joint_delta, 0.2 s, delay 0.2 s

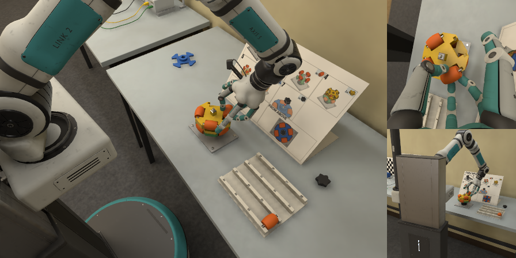R joints 25 46 92 18 67 16, 534 -141 125, -22 42 -88, 56 -69 -46, 30, tips 0 -22 146, 90 -29 145, 13 19 146, -14 19 146, -90 -29 145. Torso joints 732. Base. Camera 91 -487 711, 40 49 -77, 73 -68 -5

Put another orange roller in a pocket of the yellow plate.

R497509496491497510485t500508496i501500500m496494497r502494498l500500500 B500500500
